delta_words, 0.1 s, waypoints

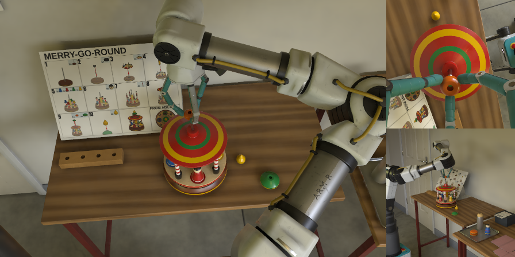R -39 702 548, 0 100 -1, -67 0 -74, 25, tips 0 -19 199, 16 8 199, -17 9 199. Base. Camera 979, -4 81 58, 100 4 0

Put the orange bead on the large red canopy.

R right 4 down 16 near 1 tipaway 1 close 16t500510498i488492496m513493495 B500500500
